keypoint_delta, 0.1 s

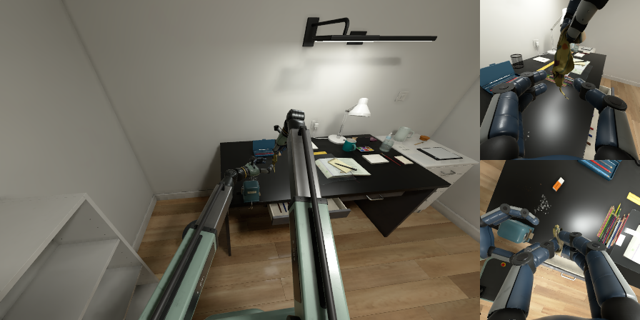R 208 486 733, -10 93 35, 82 -12 55, 0, tips 0 -7 146, 12 5 148, -12 5 147. L 154 557 717, 81 10 57, 58 0 -82, 40, tips 0 29 146, 12 -28 146, -12 -28 146. Camera 1535, 0 60 80, 100 0 0

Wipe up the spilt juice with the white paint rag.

R500500500t500512494i500490495m500491496 L509517507498500504503500497t500500500i500500500m500500500
